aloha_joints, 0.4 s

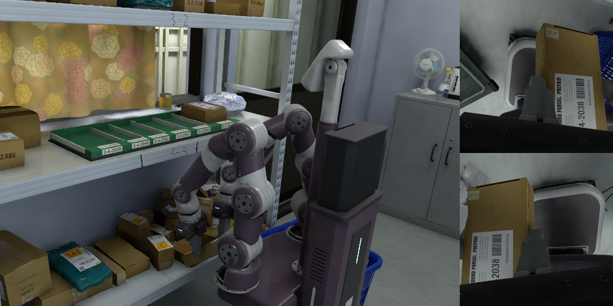R joints -44 4 9 129 17 35 -150, 244 38 237, -6 17 -98, 0 -99 -17, 0. L joints 9 -10 11 144 -160 -42 -23, 243 166 242, -4 -23 -97, 1 -97 23, 0. Torso joints 319. Base. Camera -564 1040 956, 60 -74 -31, -76 -64 7
[0.150, -0.182, 0.188, 2.507, -2.800, -0.735, -0.408, 0.00, -0.761, 0.066, 0.159, 2.251, 0.294, 0.616, -2.621, 0.00, 0.319, 0.000, 0.000, 0.000]

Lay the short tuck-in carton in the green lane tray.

[0.152, -0.169, 0.205, 2.509, -2.768, -0.714, -0.438, 0.00, -0.761, 0.076, 0.163, 2.254, 0.329, 0.587, -2.653, 0.00, 0.367, 0.000, 0.000, 0.000]
